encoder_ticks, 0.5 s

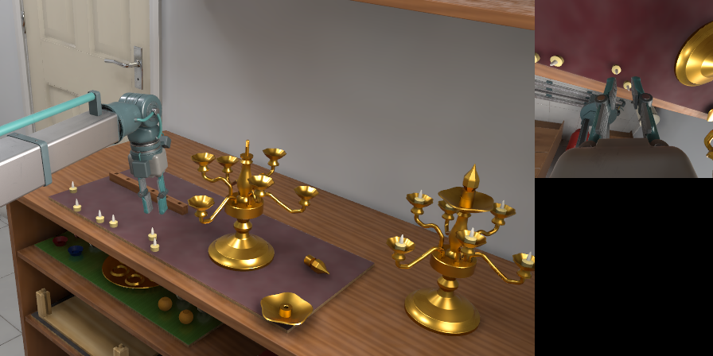R joints -12 93 169 169 -6 -89 -15, 849 149 96, 9 -9 -99, 45 -88 13, 23. Torso joints 615. Base. Camera 54 -784 721, 72 56 -41, 64 -77 7
1907,3102,169,169,1975,1040,1880,23,615,0,0,2048

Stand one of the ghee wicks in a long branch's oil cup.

1923,3086,174,174,2048,1014,2000,23,615,0,0,2048
